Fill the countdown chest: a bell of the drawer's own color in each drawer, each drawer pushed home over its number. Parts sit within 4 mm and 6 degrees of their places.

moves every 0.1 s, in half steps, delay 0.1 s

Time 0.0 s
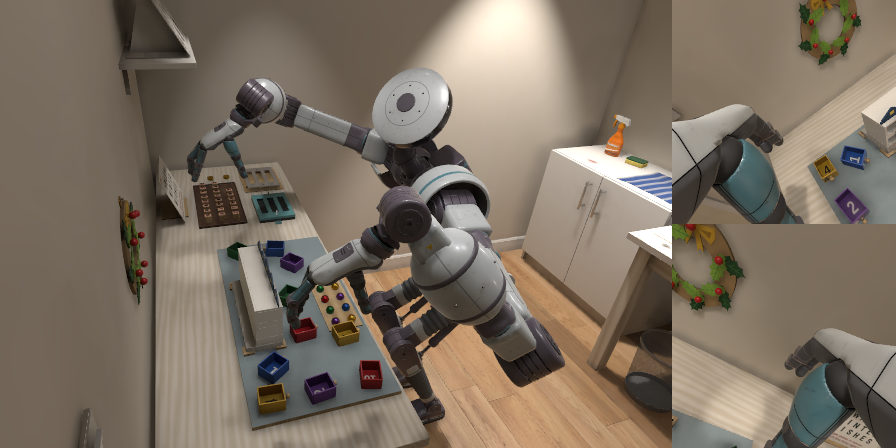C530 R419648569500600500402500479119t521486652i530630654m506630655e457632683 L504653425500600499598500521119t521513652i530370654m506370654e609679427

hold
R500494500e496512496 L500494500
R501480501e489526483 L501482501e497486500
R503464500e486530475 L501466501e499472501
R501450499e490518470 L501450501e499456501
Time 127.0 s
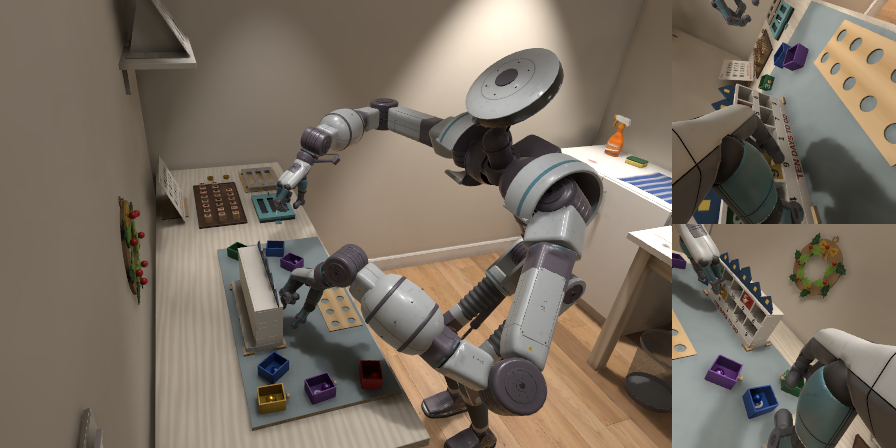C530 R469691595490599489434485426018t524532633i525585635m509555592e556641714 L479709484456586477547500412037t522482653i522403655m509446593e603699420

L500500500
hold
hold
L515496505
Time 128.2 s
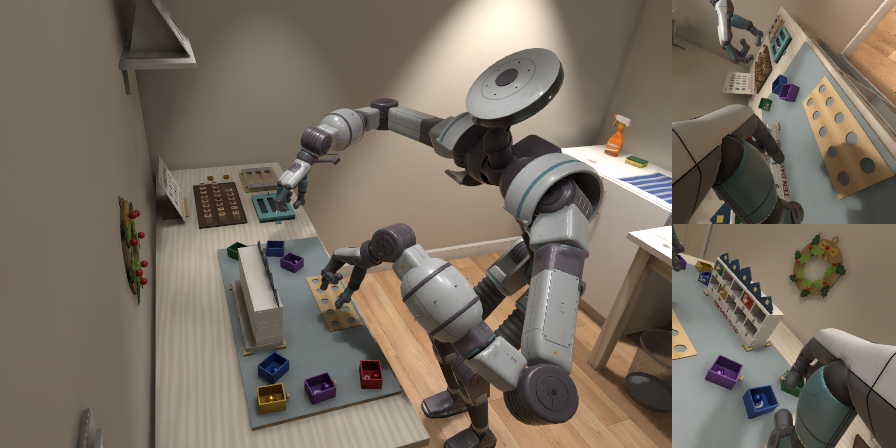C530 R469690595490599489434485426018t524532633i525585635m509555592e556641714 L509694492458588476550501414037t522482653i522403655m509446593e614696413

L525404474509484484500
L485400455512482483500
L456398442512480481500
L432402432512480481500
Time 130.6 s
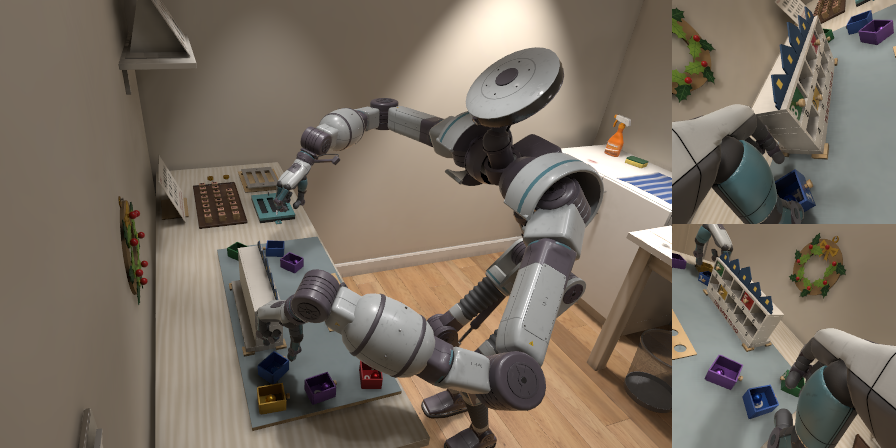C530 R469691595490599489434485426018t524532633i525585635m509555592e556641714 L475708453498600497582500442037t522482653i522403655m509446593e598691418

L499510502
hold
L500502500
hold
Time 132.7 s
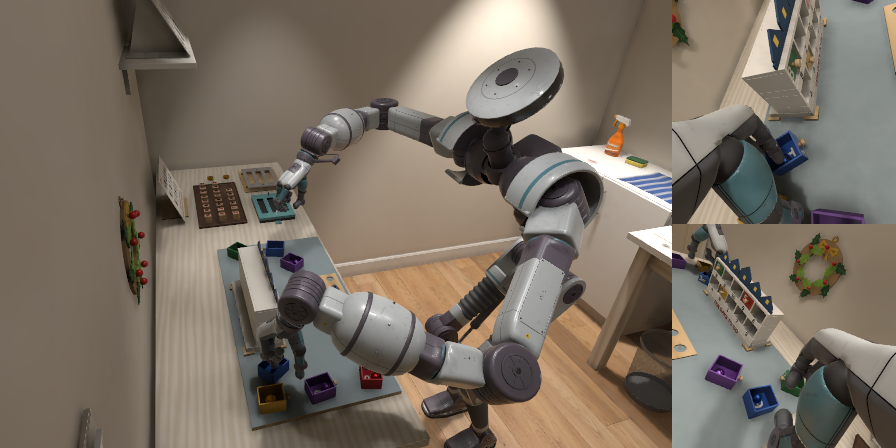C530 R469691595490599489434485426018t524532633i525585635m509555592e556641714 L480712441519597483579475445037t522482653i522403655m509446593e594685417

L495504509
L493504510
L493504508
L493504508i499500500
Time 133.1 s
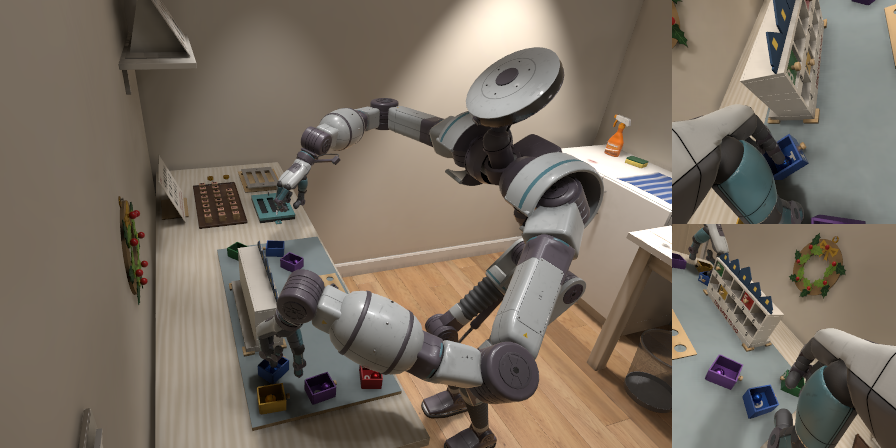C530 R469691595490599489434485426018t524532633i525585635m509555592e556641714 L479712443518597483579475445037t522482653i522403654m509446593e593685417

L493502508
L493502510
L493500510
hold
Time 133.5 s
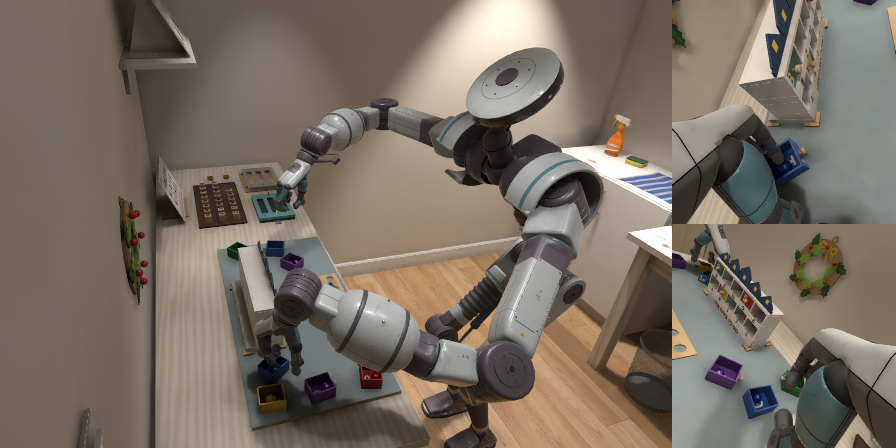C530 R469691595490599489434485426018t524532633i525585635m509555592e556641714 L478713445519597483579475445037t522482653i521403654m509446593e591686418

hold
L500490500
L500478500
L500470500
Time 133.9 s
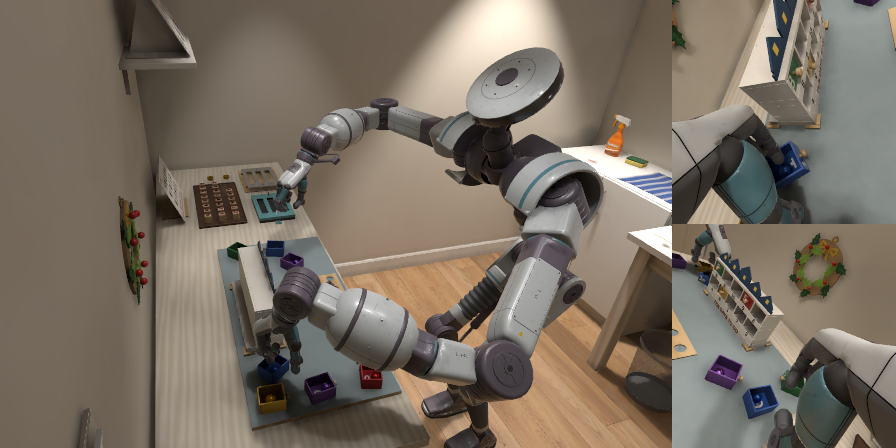C530 R469691595490599489434485426018t524532633i525585635m509555592e556641714 L477712445519597483579475445037t522482653i521403654m509446593e590686419

L499474502
L499486508504500506500
L497500516510502514500
L494514525516502522500
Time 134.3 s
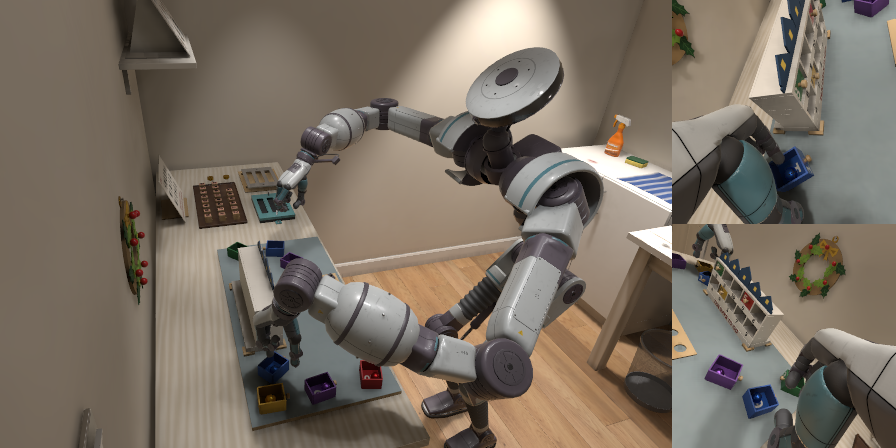C530 R469691595490599489434485426018t524532633i525585635m509555592e556641714 L477708447516597484580478444037t522482653i521403654m509446593e590684419

L492518531521502528500
L496516526518500523500e541534496
L497510516512500516500
L498504508506500508500
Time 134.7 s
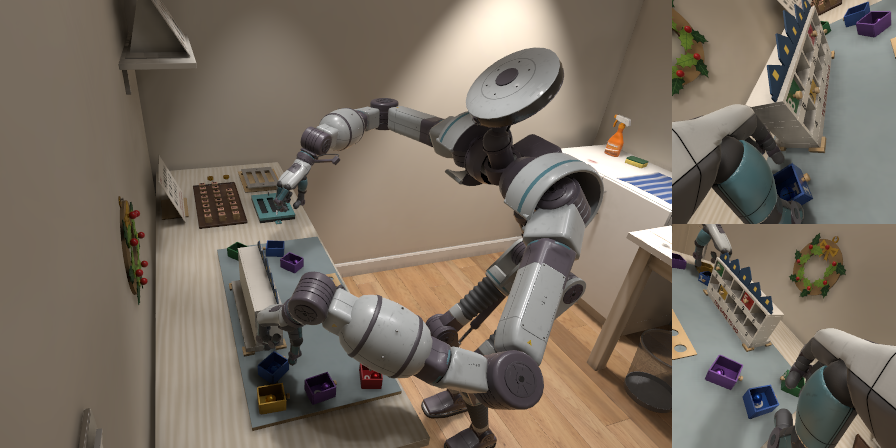C530 R469691595490599489434485426018t524532633i525585635m509555592e556641714 L475711452501600495581497442037t522482653i521403655m509446593e597691418

hold
L499502502
hold
hold
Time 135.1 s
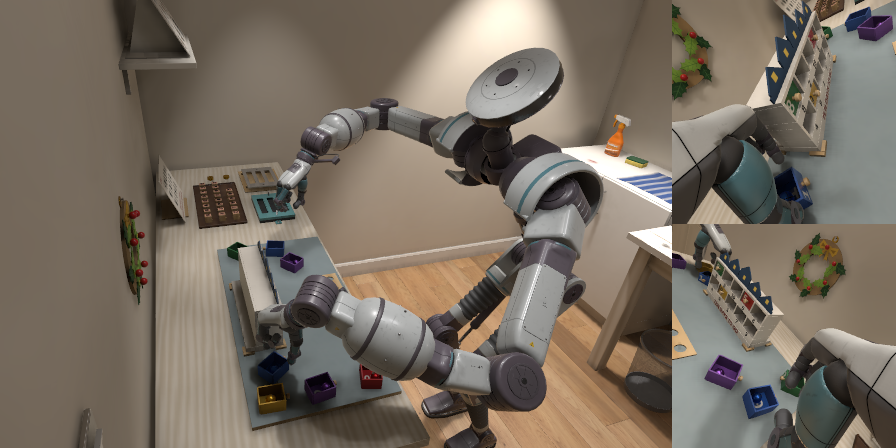C530 R469691595490599489434485426018t524532633i525585635m509555592e556641714 L475711453498600497581500442037t522482653i521403655m509446593e599693418

hold
L501514498
L501528498
L500538500
L500534500499500502500t500498500i501502500
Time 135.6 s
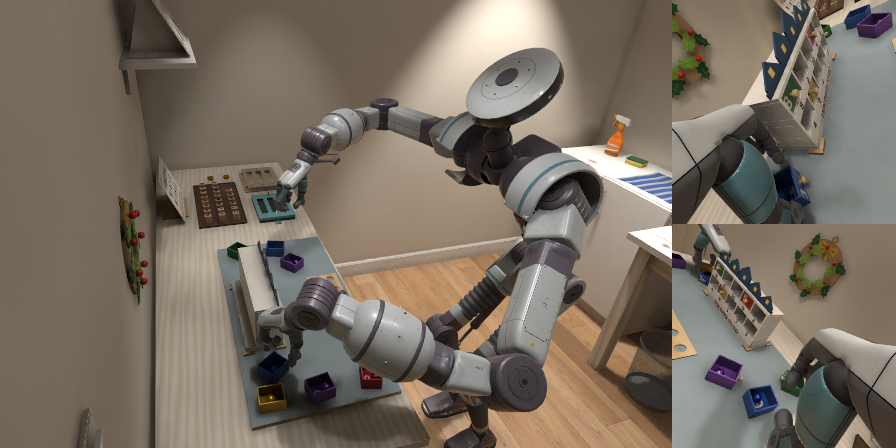C530 R469691595490599489434485426018t524532633i525585635m509555592e556641714 L475713453498600497581500442037t522482653i521403655m509446593e600694418

L500522500t500495500i501505500
L502512501
Lt500496500i500504500
Lt500496500i500504500
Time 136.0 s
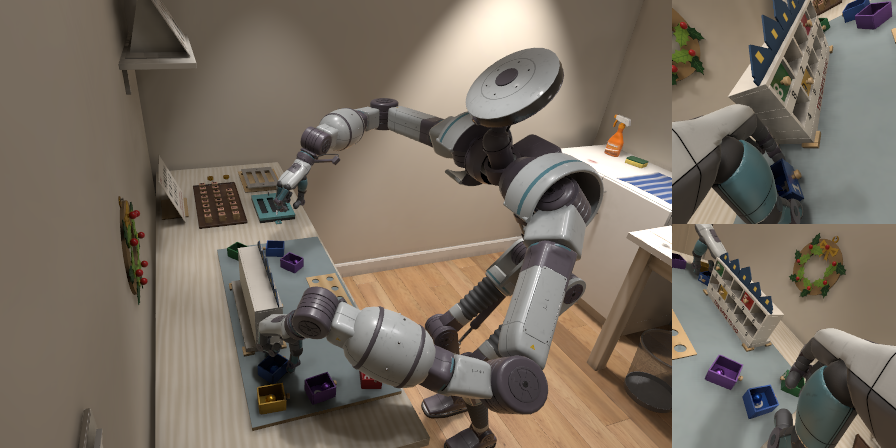C530 R469691595490599489434485426018t524532633i525585635m509555592e556641714 L475719453497600497581500442031t522478653i522407655m509446593e601696419

Li500504500
Lt500499500i500502500
Lt500495499i500506499m500500498
Lt501489498i501511498m500501496
Lt501488498i502512498
Lt501487498i502513498m500500496
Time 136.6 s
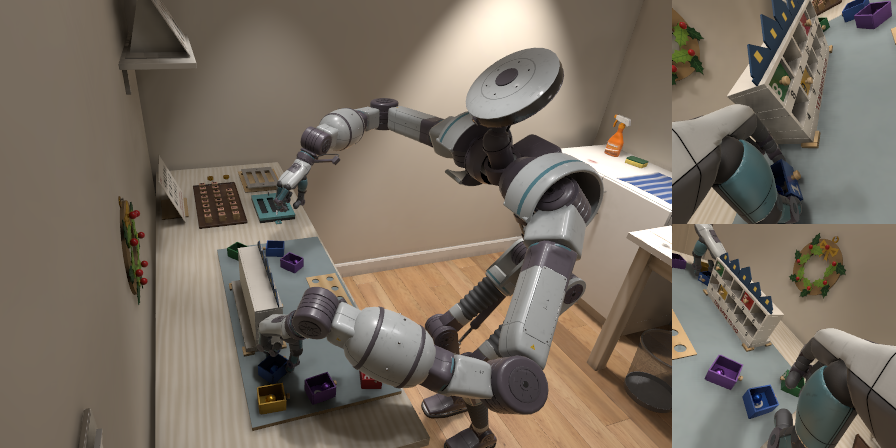C530 R469691595490599489434485426018t524532633i525585635m509555592e556641714 L475719453497600497581500442027t522475653i522410654m509446590e601696419

Lm500500496
L500492500m500500496
L500478500m500500496
L500458500
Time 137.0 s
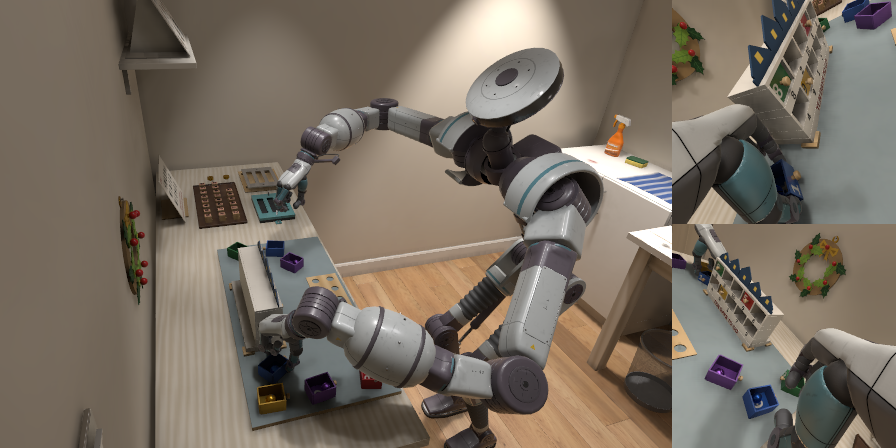C530 R469691595490599489434485426018t524532633i525585635m509555592e556641714 L475718453497600497581500442026t522475653i522411654m509446585e601696419

L500440500m500500496
L500416500
L500392500m500499497
L499378502
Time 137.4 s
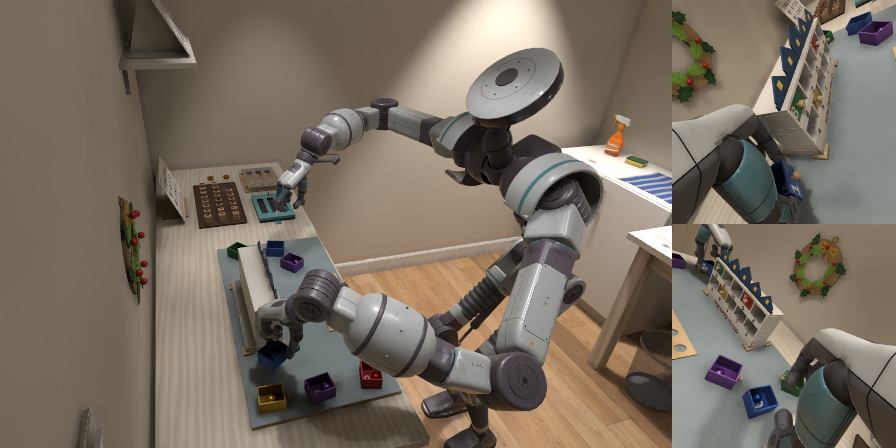C530 R469691595490599489434485426018t524532633i525585635m509555592e556641714 L475705453497600497581501442026t522475653i522411654m509446581e599692418

L501370503
L503372505501502498500m500499498
L504376506
L506394508500502500500
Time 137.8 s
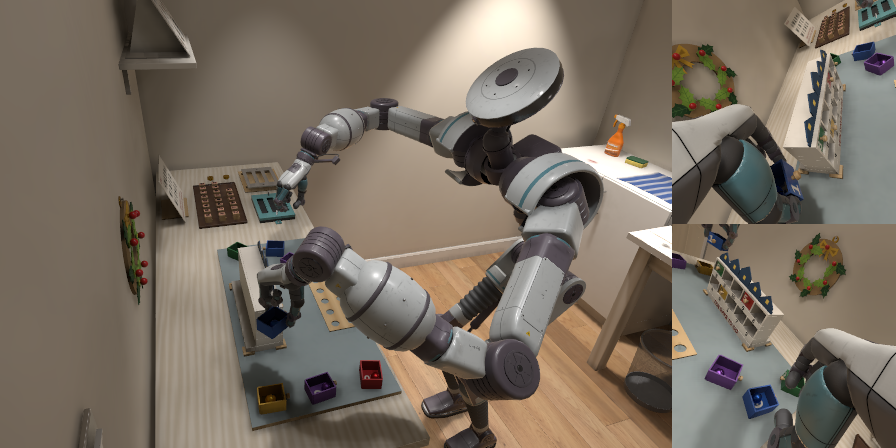C530 R469691595490599489434485426018t524532633i525585635m509555592e556641714 L475679454497600497581500441027t522475653i522411654m509445579e591681416

L510416509500504500500
L510448514
L513478519501504498500
L521506528500508500500e510504495
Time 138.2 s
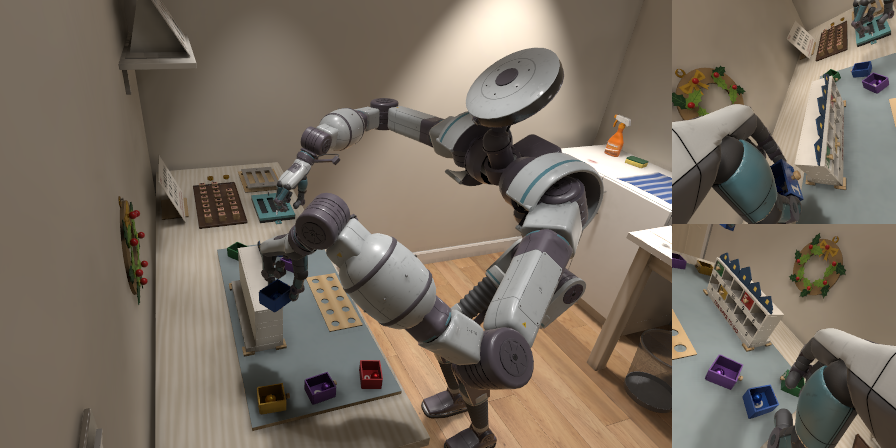C530 R469691595490599489434485426018t524532633i525585635m509555592e556641714 L477664456497600497580501440027t522475653i522411654m509444578e586673416

L533524542500512500500
L546538559500514500500
L557548577500518500500
L564556588500522500500
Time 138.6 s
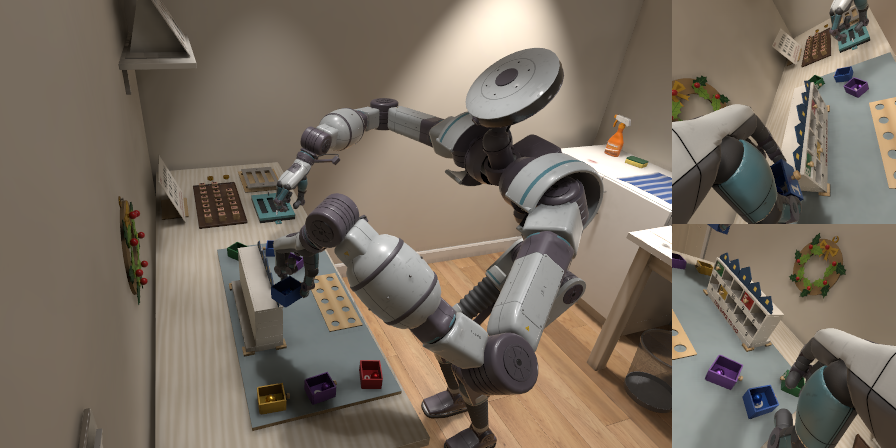C530 R469691595490599489434485426018t524532633i525585635m509555592e556641714 L484669465497600497575500434027t522475653i522411654m509444578e589676415

L567560593502524501500
L569560593502524501500
L571560594501524498500
L570560596501524498500
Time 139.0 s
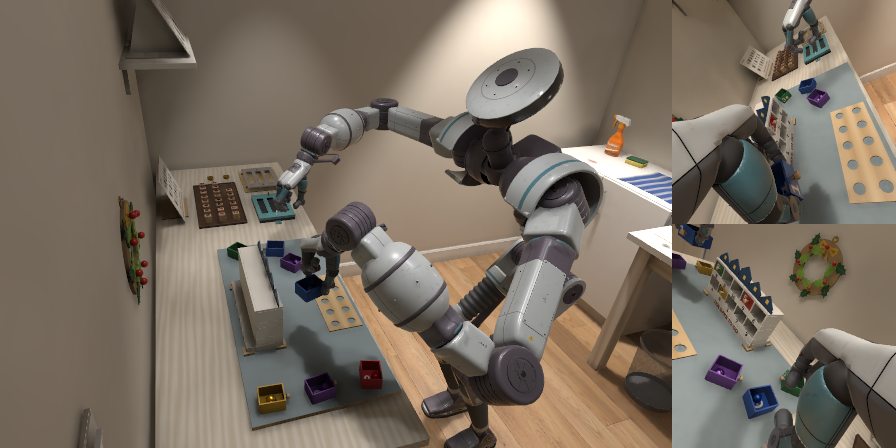C530 R469691595490599489434485426018t524532633i525585635m509555592e556641714 L498681484495600497563501423027t522475653i522411654m509444578e595686416

L566562597503524499500
L556562594502524501500
L543562587500524500500
L520558576500524500500
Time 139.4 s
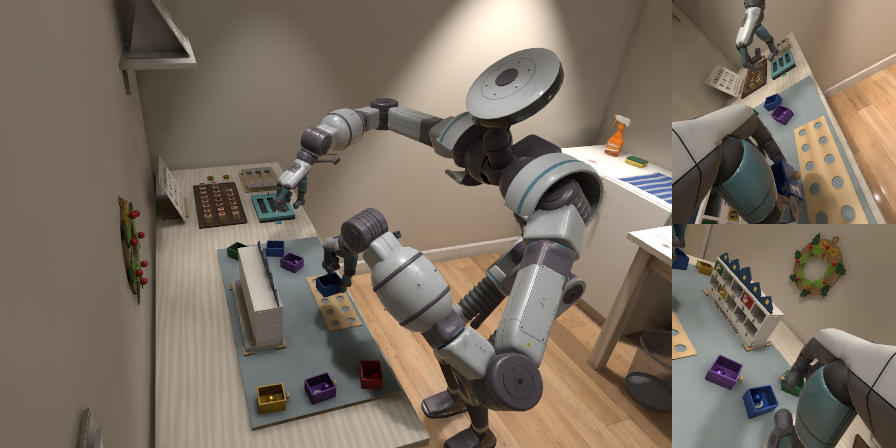C530 R469691595490599489434485426018t524532633i525585635m509555592e556641714 L510693503495600498550501413027t522475653i522411654m509444578e598694420

L495550561503520499500
L468542542503516499500
L441538525500514500500
L416530507500512500500
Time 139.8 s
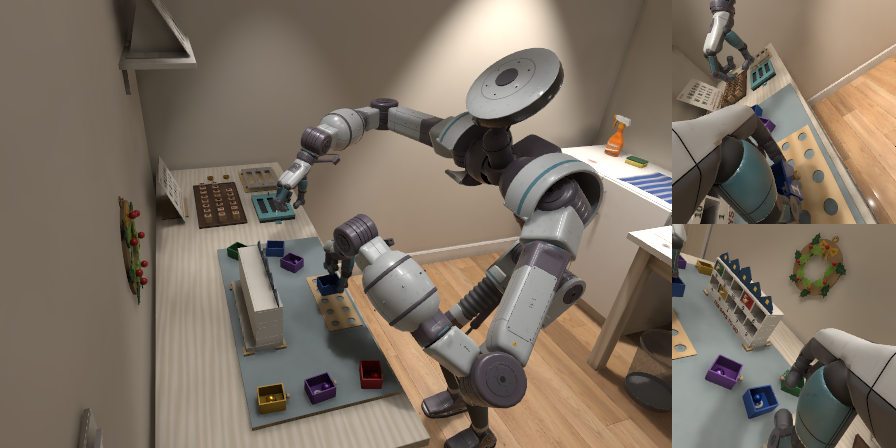C530 R469691595490599489434485426018t524532633i525585635m509555592e556641714 L508703514495600499538501407027t522475653i522411654m509444578e594700426

L396522492500508500500
L392512482499504502500
L404508478499502502500
L429502479
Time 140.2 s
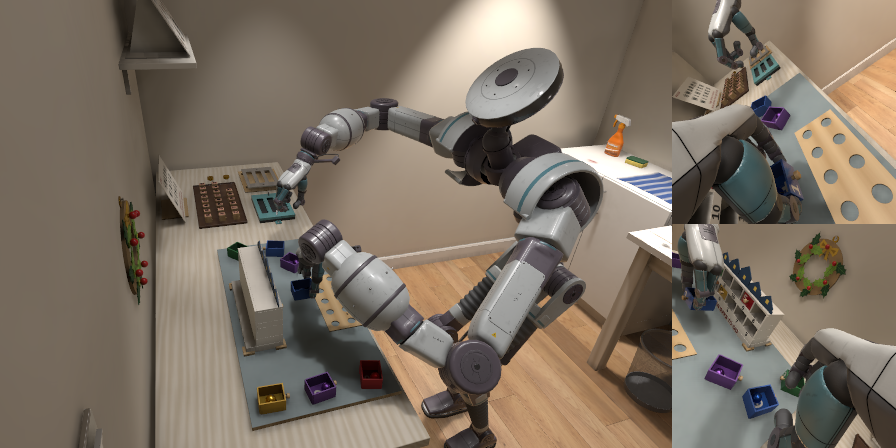C530 R469691595490599489434485426018t524532633i525585635m509555592e556641714 L488707512495600499532501405027t522475653i522411654m509444578e583699434

L452498485
L471498491
L485498495
L495498496499500502500
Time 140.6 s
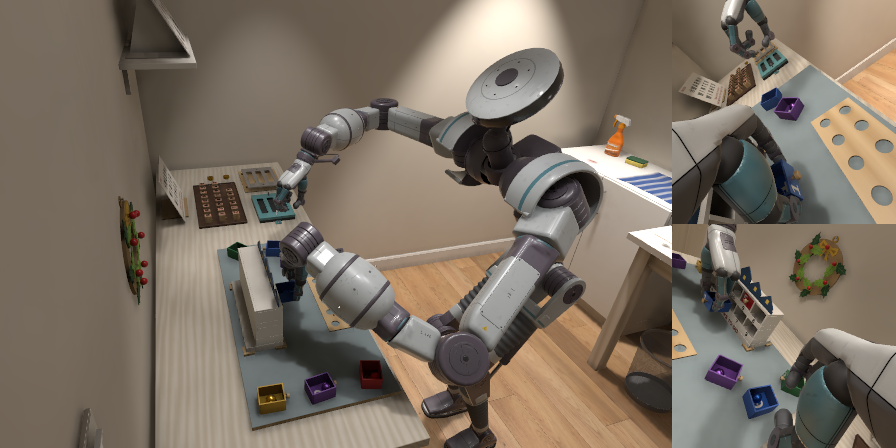C530 R469691595490599489434485426018t524532633i525585635m509555592e556641714 L479708510495600499532501405027t522475653i522411654m509444578e577696437

hold
hold
L500500500
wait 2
L496502501499500502500
L494504500
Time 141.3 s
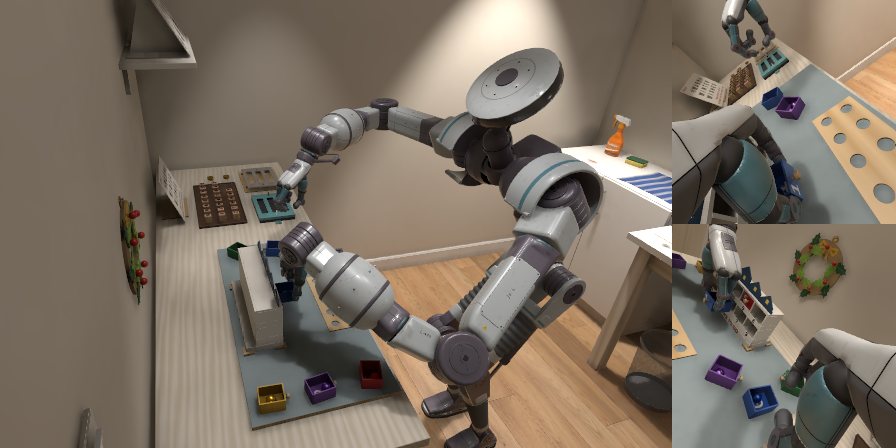C530 R469691595490599489434485426018t524532633i525585635m509555592e556641714 L478707509495600499532501405027t522475653i522411654m509444578e577696437

L490502499
L489500496
L489500496
L490500497499500504500
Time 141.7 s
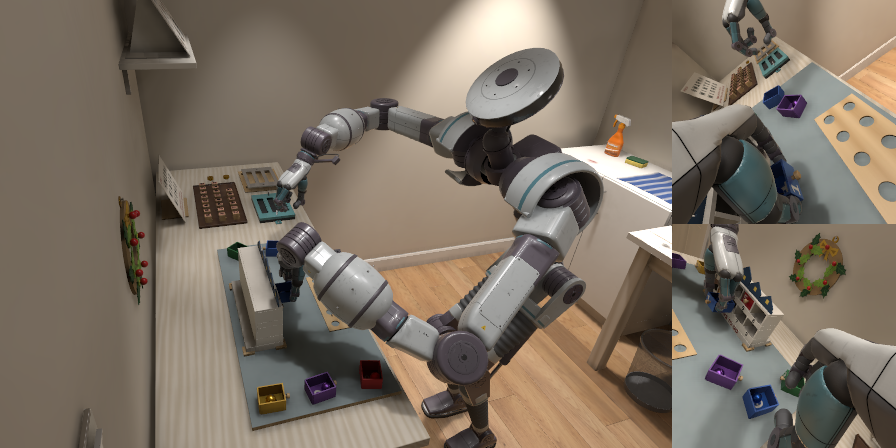C530 R469691595490599489434485426018t524532633i525585635m509555592e556641714 L477708509494600499532501405027t522475653i522411654m509444578e576696438

L492500498495500509500
L496500499493500517500
L500500500493500523500
L500500500491500527500
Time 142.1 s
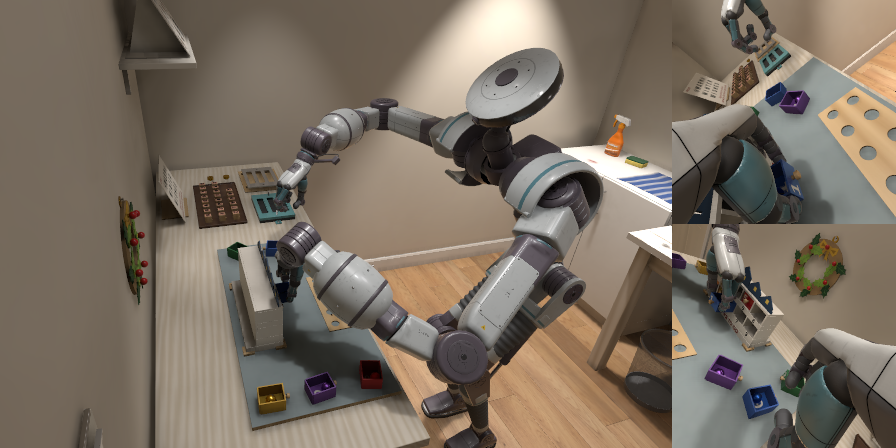C530 R469691595490599489434485426018t524532633i525585635m509555592e556641714 L475708509488599496532500405027t522475653i522411654m509444578e576696437

L498500499491500527500
L496502499492500525500
L492502498493500523500
L490500497493500521500
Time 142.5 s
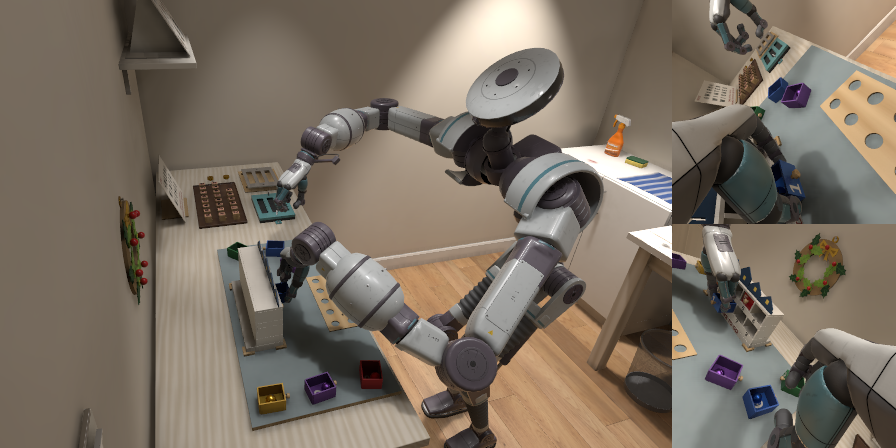C530 R469690595490599489434485426018t524532633i525585635m509555592e556641714 L474708508473596491532500405027t522475653i522411654m509444578e582699435

L492502498495500517500
L492502498496500511500
L490498497
L489498496
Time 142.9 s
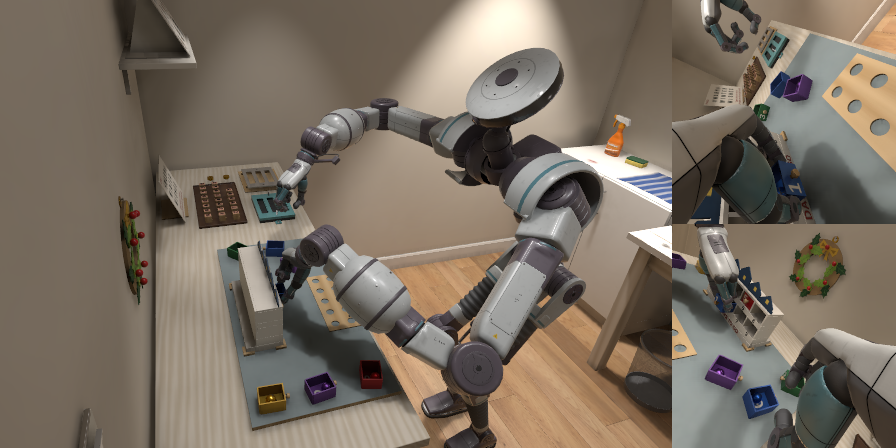C530 R469691595490599489434485426018t524532633i525585635m509555592e556641714 L471708507460591487532500405027t522475653i522411654m509444578e584700434

L489500496
L490500497
L494498498
hold
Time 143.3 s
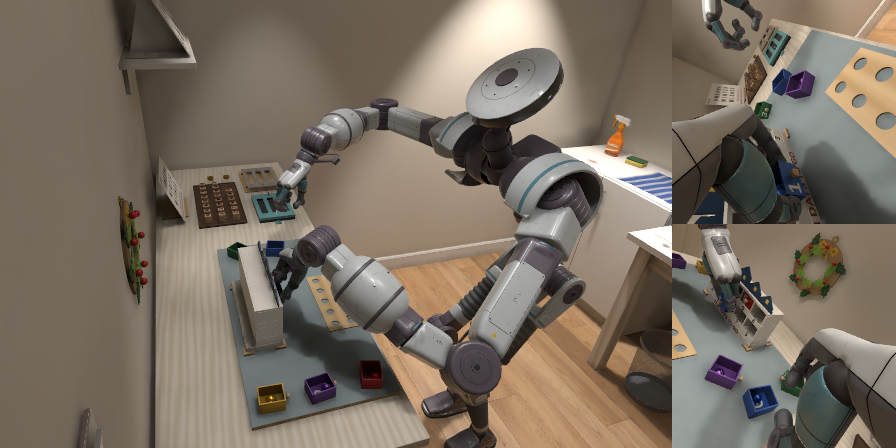C530 R469691595490599489434485426018t524532633i525585635m509555592e556641714 L469708507460591487532500405027t522475653i522411654m509444578e583700434

L500500500
hold
hold
L498502499t501493499i500506499
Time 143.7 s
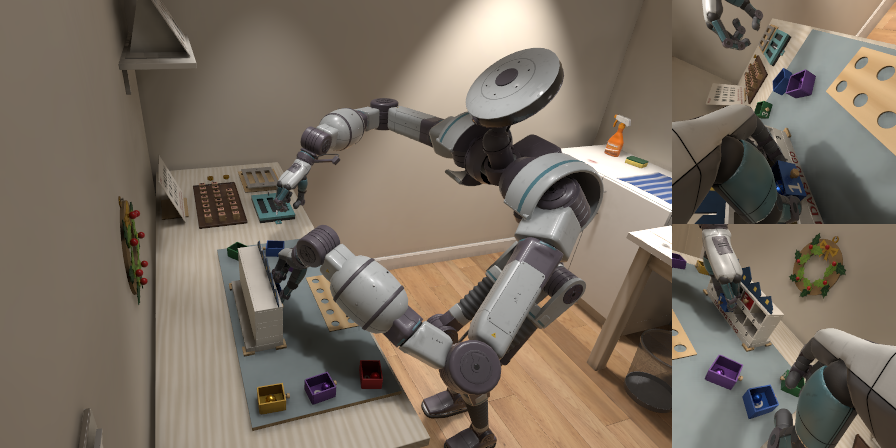C530 R469691595490599489434485426018t524532633i525585635m509555592e556641714 L469708506460591487532500405027t522475653i522411654m509444578e583700434

Lt501500500i500501500
L498500499t500501500i500499500
hold
Lt499501500i500499500
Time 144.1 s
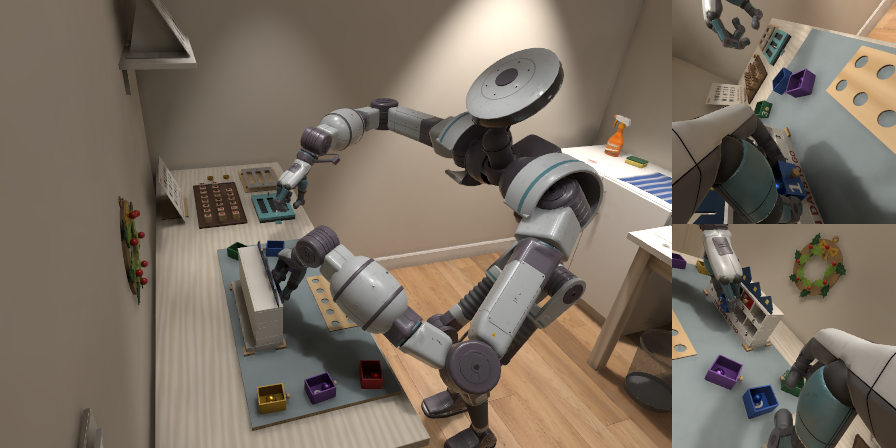C530 R469691595490599489434485426018t524532633i525585635m509555592e556641714 L469708506460591487532500405029t522477653i522409655m509444578e583700434

L502500501i500499500
L510500503t500505500i500495500m500500501
L519502506t500505500i500495500m500501507
L530502505499498502500t500503500m500502509
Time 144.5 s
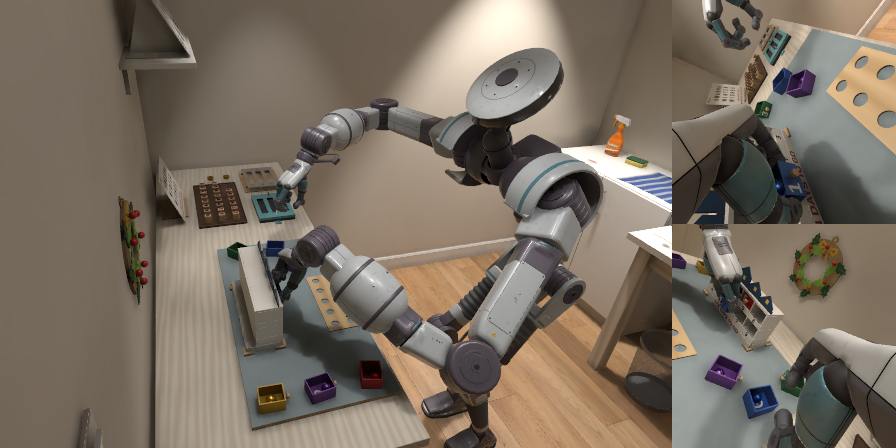C530 R469691595490599489434485426018t524532633i525585635m509555592e556641714 L469708507460591487532500405032t522478653i522407655m509444578e583700434

L537500503499496502500m500501511
L539500498499492504500
L538502491498490506500m500499505
L535504482496486507500
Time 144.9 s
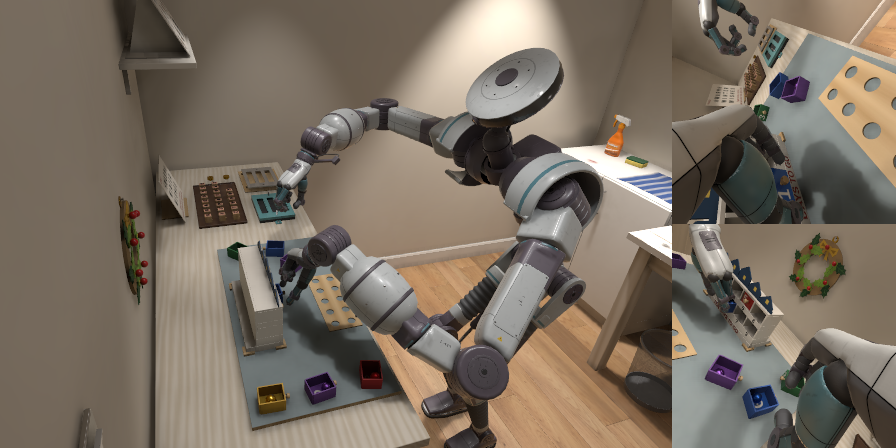C530 R469691595490599489434485426018t524532633i525585635m509555592e556641714 L475708507459590485534500406036t522482653i522403655m509446589e588702432

L528504473496484507500i499500500m500500502
L519504473496484507500
L511504478498488506500
L497502484499492504500
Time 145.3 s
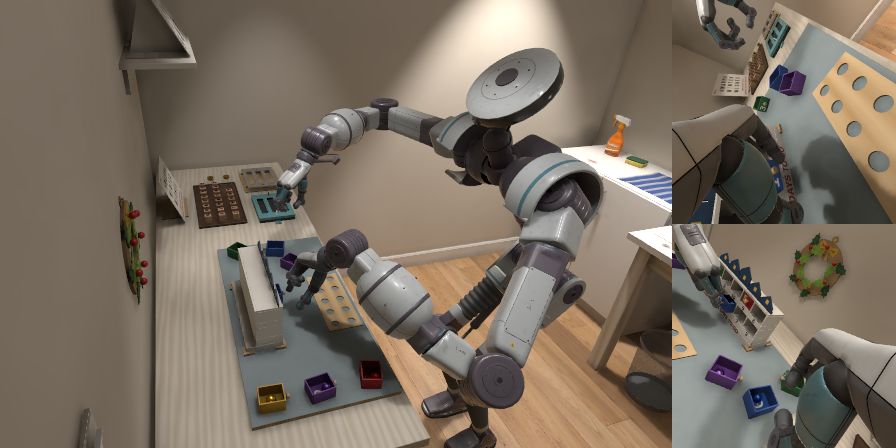C530 R469691595490599489434485426018t524532633i525585635m509555592e556641714 L481709502456587478545500410036t522481653i521403655m509446593e596704428

L483502488
L470500490
L465500491
L467500492
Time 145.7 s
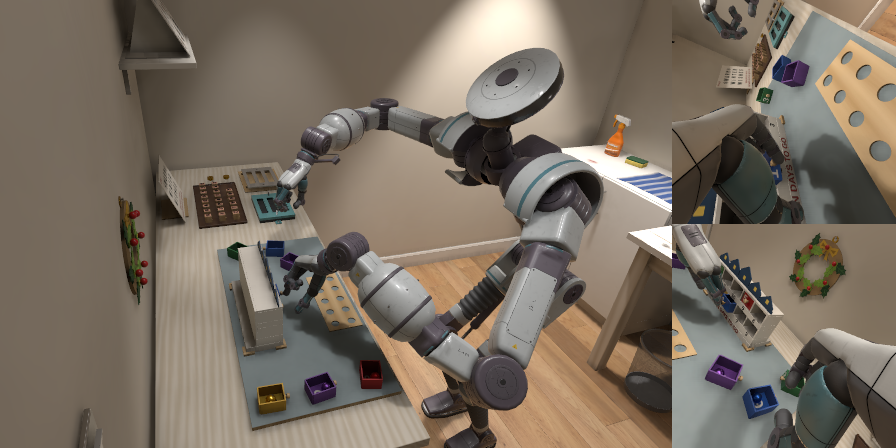C530 R469691595490599489434485426018t524532633i525585635m509555592e556641714 L479709499456586476548500412036t522482653i521403655m509446593e596704428

L477500493
L487500494
hold
hold
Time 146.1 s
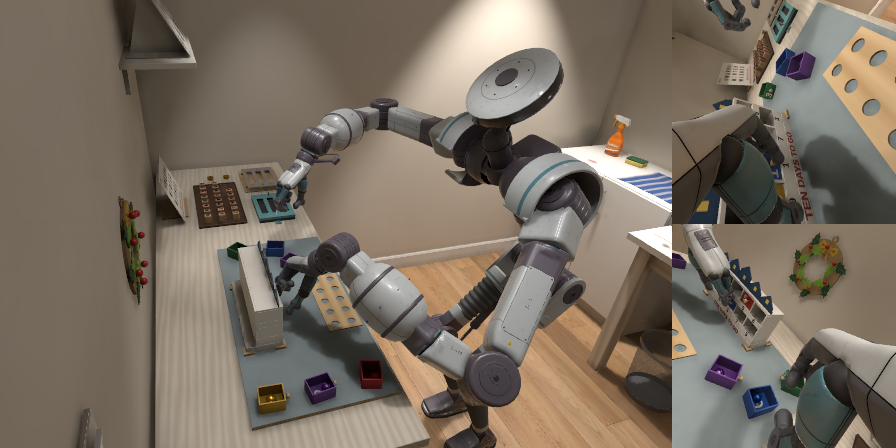C530 R469691595490599489434485426018t524532633i525585635m509555592e556641714 L474709498456586476548500412036t522481653i521403655m509446593e593703429

hold
L509496492
L522490478
L539482450501502498500
